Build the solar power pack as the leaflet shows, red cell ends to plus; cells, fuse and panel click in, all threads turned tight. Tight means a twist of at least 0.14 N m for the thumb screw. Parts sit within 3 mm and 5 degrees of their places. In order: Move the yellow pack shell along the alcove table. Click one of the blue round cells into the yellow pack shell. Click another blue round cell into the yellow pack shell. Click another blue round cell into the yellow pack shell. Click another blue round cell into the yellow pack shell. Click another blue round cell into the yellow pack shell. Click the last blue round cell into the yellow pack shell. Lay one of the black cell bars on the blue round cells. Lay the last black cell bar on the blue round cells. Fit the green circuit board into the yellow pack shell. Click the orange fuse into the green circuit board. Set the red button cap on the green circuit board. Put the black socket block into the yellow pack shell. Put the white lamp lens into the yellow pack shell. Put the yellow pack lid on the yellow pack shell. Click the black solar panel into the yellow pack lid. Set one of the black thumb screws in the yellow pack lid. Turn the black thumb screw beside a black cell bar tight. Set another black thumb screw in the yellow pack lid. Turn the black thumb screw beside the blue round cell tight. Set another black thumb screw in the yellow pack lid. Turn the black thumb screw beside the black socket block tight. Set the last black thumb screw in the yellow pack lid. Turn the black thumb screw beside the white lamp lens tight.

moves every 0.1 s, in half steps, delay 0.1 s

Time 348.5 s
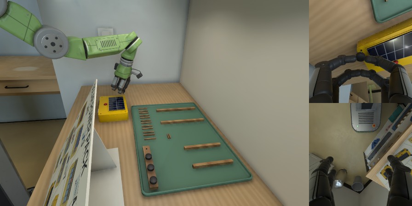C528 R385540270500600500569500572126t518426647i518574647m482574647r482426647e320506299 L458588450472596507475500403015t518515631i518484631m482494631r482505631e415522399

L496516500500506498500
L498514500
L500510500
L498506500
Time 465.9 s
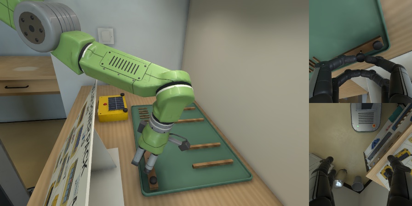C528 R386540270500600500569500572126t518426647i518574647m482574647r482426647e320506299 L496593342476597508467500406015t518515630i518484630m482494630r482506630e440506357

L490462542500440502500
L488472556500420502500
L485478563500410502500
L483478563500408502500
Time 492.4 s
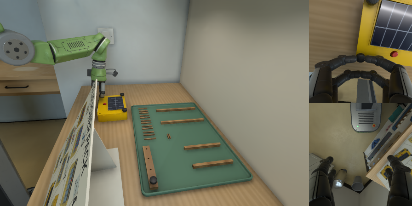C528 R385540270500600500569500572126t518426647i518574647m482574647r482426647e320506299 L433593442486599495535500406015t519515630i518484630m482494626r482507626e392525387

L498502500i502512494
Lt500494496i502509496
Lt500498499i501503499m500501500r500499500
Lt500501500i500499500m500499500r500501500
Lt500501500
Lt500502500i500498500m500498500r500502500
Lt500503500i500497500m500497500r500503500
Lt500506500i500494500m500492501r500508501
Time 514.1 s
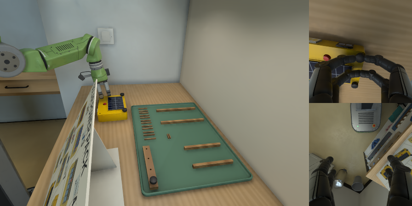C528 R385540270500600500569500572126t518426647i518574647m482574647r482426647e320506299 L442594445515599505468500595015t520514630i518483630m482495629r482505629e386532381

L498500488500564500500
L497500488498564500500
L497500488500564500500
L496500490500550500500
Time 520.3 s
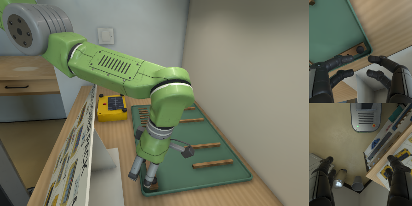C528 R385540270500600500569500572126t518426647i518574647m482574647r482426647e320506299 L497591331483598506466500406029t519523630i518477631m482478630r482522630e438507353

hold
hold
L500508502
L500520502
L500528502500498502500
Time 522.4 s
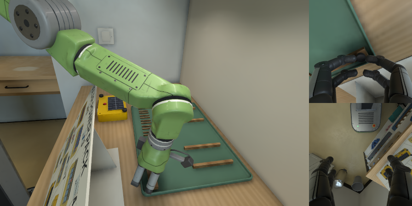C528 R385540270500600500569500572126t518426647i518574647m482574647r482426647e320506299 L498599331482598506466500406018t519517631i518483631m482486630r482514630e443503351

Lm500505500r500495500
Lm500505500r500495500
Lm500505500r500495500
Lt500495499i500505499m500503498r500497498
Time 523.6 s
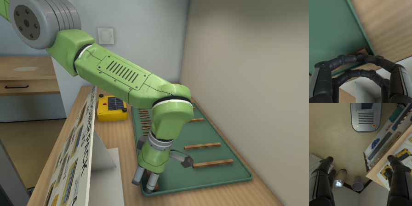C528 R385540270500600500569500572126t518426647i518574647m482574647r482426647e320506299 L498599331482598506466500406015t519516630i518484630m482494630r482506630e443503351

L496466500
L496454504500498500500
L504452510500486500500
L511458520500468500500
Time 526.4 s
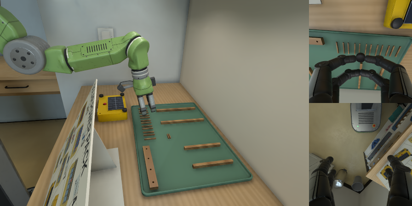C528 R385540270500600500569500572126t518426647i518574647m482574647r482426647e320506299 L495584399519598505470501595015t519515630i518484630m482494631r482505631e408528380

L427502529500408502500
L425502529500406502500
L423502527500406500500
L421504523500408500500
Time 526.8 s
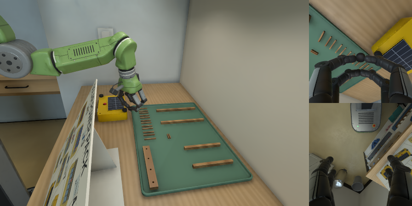C528 R385540270500600500569500572126t518426647i518574647m482574647r482426647e320506299 L480585406511598516417500555015t519515630i518484630m482494631r482505631e398531378

L415504514500408502500
L412506506500408502500
L410506500500408502500
L410506498500410502500
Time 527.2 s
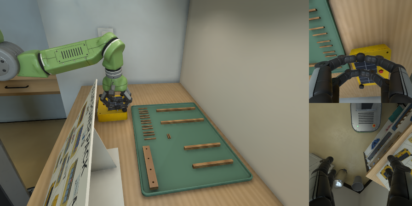C528 R385540270500600500569500572126t518426647i518574647m482574647r482426647e320506299 L462586410499598519400501491015t519515630i518484630m482494631r482505631e389533376

L424504499500424502500
L440504500500442502500
L460502500500462502500
L478502501500478500500
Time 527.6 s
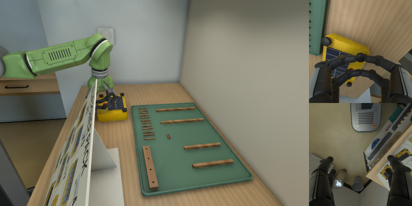C528 R385540270500600500569500572126t518426647i518574647m482574647r482426647e320506299 L446587409489598515420501439015t519515630i518484630m482494631r482505631e381533374

L490502502500490500500
L496500500
L498498500500500502500
hold
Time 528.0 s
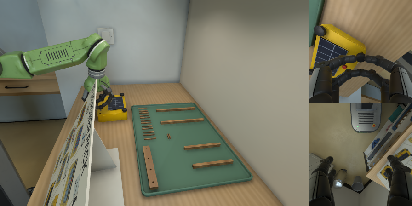C528 R385540270500600500569500572126t518426647i518574647m482574647r482426647e320506299 L443587409488598514427501431015t519515630i518484630m482494631r482505631e379533373

hold
hold
hold
L494508500498500500500
L490516500496500500500
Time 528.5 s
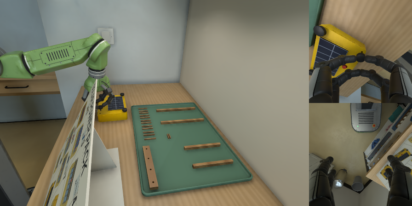C528 R385540270500600500569500572126t518426647i518574647m482574647r482426647e320506299 L443587409487598514427500431015t519515630i518484630m482494631r482505631e380533373

L492518500
L496514500
L498512500
L498512500
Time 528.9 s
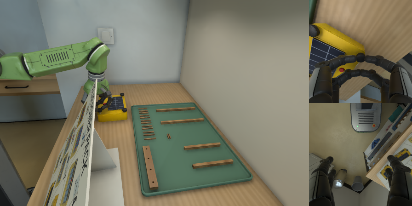C528 R385540270500600500569500572126t518426647i518574647m482574647r482426647e320506299 L442591409487598512427499431015t519515630i518484630m482494631r482505631e379533373

hold
hold
L498500500
Li501512495r500487492
L498500500500508498500
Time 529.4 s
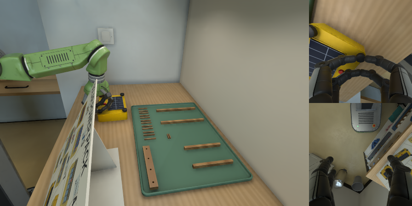C528 R385540270500600500569500572126t518426647i518574647m482574647r482426647e320506299 L442592409487598512427499431015t519515630i518484630m482494631r482505631e379534373

L504500504502548498500
L510500506502590498500
L512500504502612500500
L514500503502616500500
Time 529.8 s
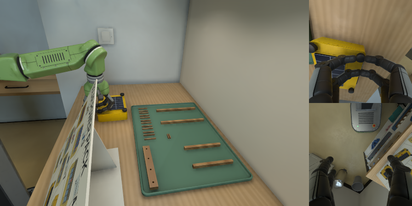C528 R385540270500600500569500572126t518426647i518574647m482574647r482426647e320506299 L444592410494598517405500469015t519515630i518484630m482494631r482505631e376533372

L512500498502616498500
L512500497500616498500
L510500492500618500500
L508500490500618500500
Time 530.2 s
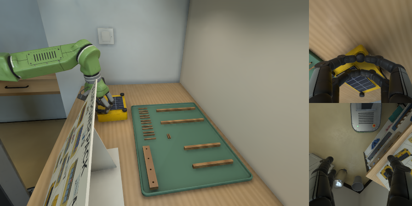C528 R385540270500600500569500572126t518426647i518574647m482574647r482426647e320506299 L447592410508598517409500541015t519515630i518484631m482494631r482505631e371533370

L506500488500616498500
L503500486500616498500
L499500486500616498500
L497500486500616500500i501513493
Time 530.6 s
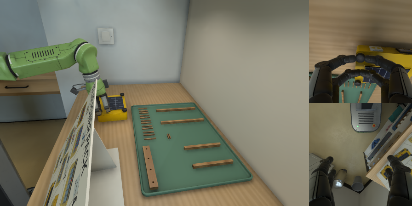C528 R385540270500600500569500572126t518426647i518574647m482574647r482426647e320506299 L450592407519598503482500598015t519515630i518484631m482494631r482505631e370532368

L493500486500618500500i501513494
L491500486500618498500
L488500490500616498500i501513493e523504513
L486500491500616500500e525504515
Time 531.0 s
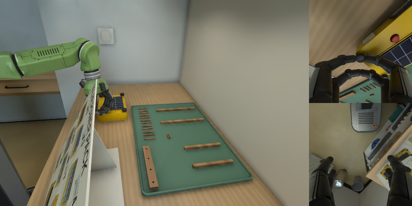C528 R385540270500600500569500572126t518426647i518574647m482574647r482426647e320506299 L449592404516598490554500584015t519515630i518484631m482494631r482505631e374532369

L484500493500616500500i501512494e527502517
L482500497500616500500i501513494
L482500501500616500500i501513494
L482500503500618500500i501513494
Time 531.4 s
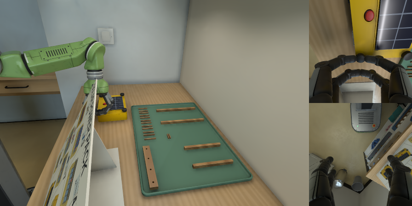C528 R385540270500600500569500572126t518426647i518574647m482574647r482426647e320506299 L446593401502598481600499505015t519515630i518484630m482494631r482505631e379532372

L484500507500618500500i501512494
L486500511500616500500i501513494
L487500513500616500500i501513494
L489500516502614500500i501513494
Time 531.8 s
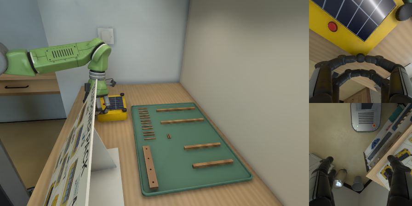C528 R385540270500600500569500572126t518426647i518574647m482574647r482426647e320506299 L442593403487598486569499427015t519515630i518484630m482494631r482505631e382530374

L493500514502600500500i501512494
L496500512500582500500i501512494
L498500510500560502500i501512494
L500500508500540502500i501512494
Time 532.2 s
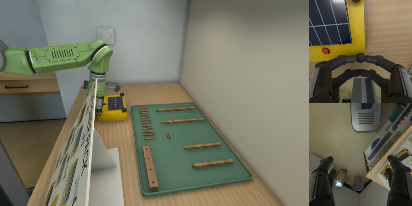C528 R385540270500600500569500572126t518426647i518574647m482574647r482426647e320506299 L441593406482598498508500400015t519515631i518484630m482494631r482505631e382528374

L500500504500520500500i501512494
Li501512494
Li501512494
Li501511494m500512492r500488492
L500500500500500500500t500494497i501509495m500509494r500491494
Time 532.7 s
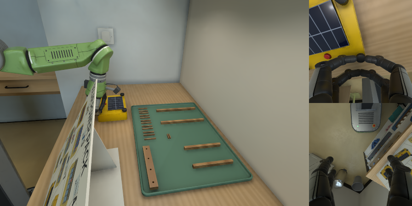C528 R385540270500600500569500572126t518426647i518574647m482574647r482426647e320506299 L441593406481598501494500400015t519515630i518484630m482494631r482506631e382528374

Lt500498499i500503499m500503498r500497498
Lt500501500i500500501m500499500r500501500
Lt500502500i500499500
Lt500502500i500498500m500498500r500502500
Lt500502500m500498500r500502500
Lt500505500i500494500m500493500r500507500
Lt500507500i500493500m500486499r500514499
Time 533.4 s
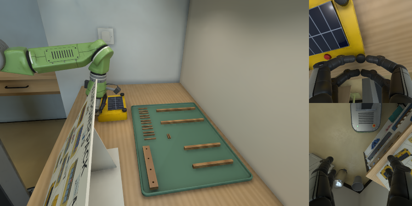C528 R385540270500600500569500572126t518426647i518574647m482574647r482426647e320506299 L441593406481598501494500400021t519519631i518482631m482492632r482508632e382528374

Lt500503500i500495500
Li500499500
Lt499498500i500502500m500497500
Lr500501500
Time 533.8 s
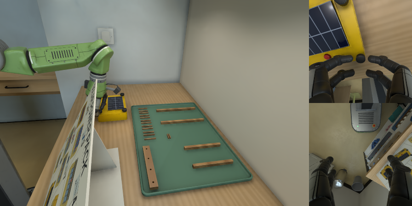C528 R385540270500600500569500572126t518426647i518574647m482574647r482426647e320506299 L441593406481598501494500400031t519523631i518476631m482479631r482521631e382528374

L498498500500492500500
L498498494500454496500
L500500488500412492500
L503500484500390494500
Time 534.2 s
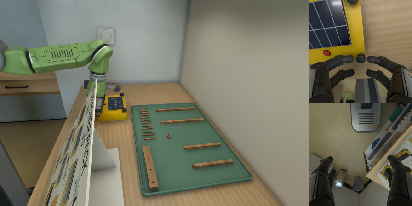C528 R385540270500600500569500572126t518426647i518574647m482574647r482426647e320506299 L441593405483599497517500401027t518522631i518478631m482479631r482522631e382528374

L505498486500386498500
L508498488500386500500
L512498491500386502500
L514500493498386502500
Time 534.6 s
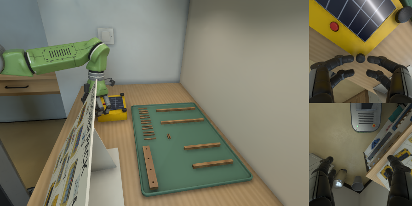C528 R385540270500600500569500572126t518426647i518574647m482574647r482426647e320506299 L443593402492599487584500446027t518522631i518478631m482479631r482522631e381530373

L516500495500388500500
L514500501500386500500
L514498503500386500500
L514498507500386500500
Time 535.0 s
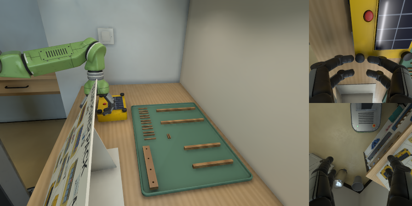C528 R385540270500600500569500572126t518426647i518574647m482574647r482426647e320506299 L447593402504599485597500526027t518522631i518478631m482479631r482522631e378532372

L512498508500386500500
L509498512500386500500
L507500514500386500500
L503500516500386500500
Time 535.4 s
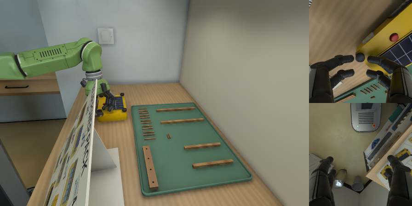C528 R385540270500600500569500572126t518426647i518574647m482574647r482426647e320506299 L450592404514599493546500589027t518522631i518478631m482479631r482522631e375533370

L499500516500386500500
L495498516500386500500
L493498516500386500500
L491500516500386500500
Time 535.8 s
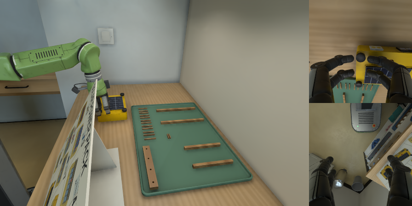C528 R385540270500600500569500572126t518426647i518574647m482574647r482426647e320506299 L450593407515599504475500597027t518522631i518478631m482479631r482522631e373533369

L487500513500384500500
L486498511500384500500
L484498507500386500500
L482500503500386500500
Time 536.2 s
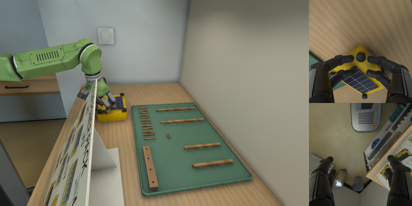C528 R385540270500600500569500572126t518426647i518574647m482574647r482426647e320506299 L448593410508599514411500546027t518522631i518478631m482479631r482522631e373533370

L482500501500386500500
L484500497500386500500
L484500493498388500500
L486498493500404500500
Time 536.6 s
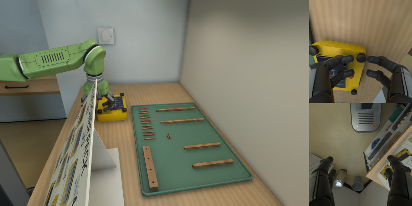C528 R385540270500600500569500572126t518426647i518574647m482574647r482426647e320506299 L444593411495599515406501465027t518522631i518478631m482479631r482522631e376534372

L488498494500422502500
L492498494500446502500
L494500496500464500500
hold
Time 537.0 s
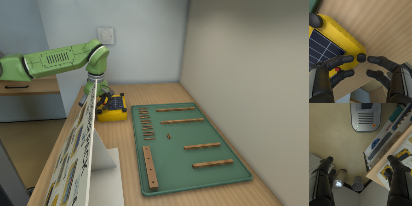C528 R385540270500600500569500572126t518426647i518574647m482574647r482426647e320506299 L442593409487599509444500417027t518522631i518478631m482479631r482522631e379534373

L498498498498494500500
hold
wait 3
Lt500495500i500506500m500506500r500494500
Lt500489500i500511500m500511500r500489500
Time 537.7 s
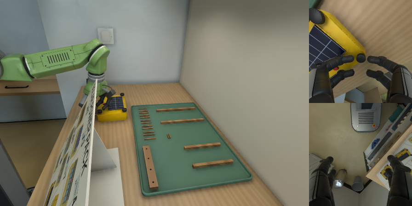C528 R385540270500600500569500572126t518426647i518574647m482574647r482426647e320506299 L441593408487599508448500415027t518522631i518478631m482479631r482522631e379534373

Lt500498499i500503498m500503498r500497498
Lt500498498i500505497m500505497r500495497
Lt500496496i500509494m500506495r500494495
Lt500494497m500508496r500493496
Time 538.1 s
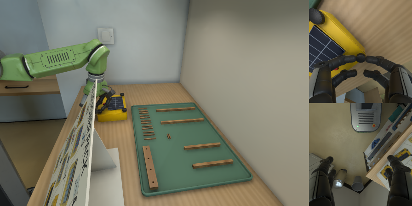C528 R385540270500600500569500572126t518426647i518574647m482574647r482426647e320506299 L441593408487599508448500415018t518517630i518483630m482485629r482515629e379534373

L500500504500526500500t501493497i500511495m500508497r500493497
L504498506502570498500t501492497r500495499
L508498508502600498500
L510500508500610500500i500511495
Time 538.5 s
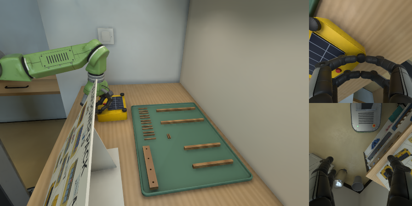C528 R385540270500600500569500572126t518426647i518574647m482574647r482426647e320506299 L442593409489599511430500429015t519516630i518485630m482494626r482507626e378534373

L512500504500612500500
L514500503500614500500
L512500498500614500500
L512500497500612498500
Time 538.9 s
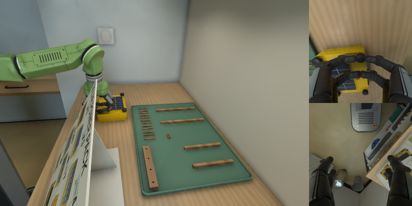C528 R385540270500600500569500572126t518426647i518574647m482574647r482426647e320506299 L445593410500599515400500502015t519515630i518484630m482494626r482507626e374534371

L510500492500612498500
L508500490502614500500
L506500488502614500500
L502500488500612500500
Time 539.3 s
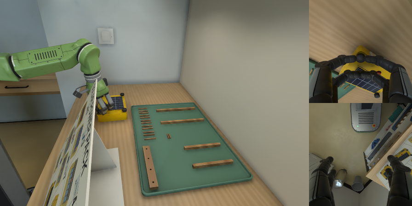C528 R385540270500600500569500572126t518426647i518574647m482574647r482426647e320506299 L449593409512599510434500575015t519515630i518484630m482494626r482507626e372533369

L501500486500612500500
L497500486500614500500
L495500486500614500500
L491500488500614500500
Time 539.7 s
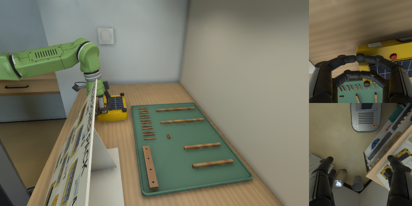C528 R385540270500600500569500572126t518426647i518574647m482574647r482426647e320506299 L450593406516599499511500599015t519515630i518484630m482494626r482507626e373532369

L488500490500612500500
L486500491500612500500
L484500493500614500500t499493496i501512494
L484500497500614500500
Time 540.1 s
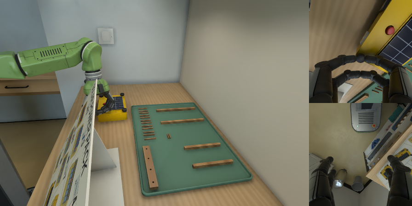C528 R385540270500600500569500572126t518426647i518574647m482574647r482426647e320506299 L448593402510599488580499560015t519515630i518484630m482494626r482507626e376532371

L484500499500614500500i501512494
L484500501500614500500i501512494
L484500505500612500500i501512494
L484500507500612500500i501512494
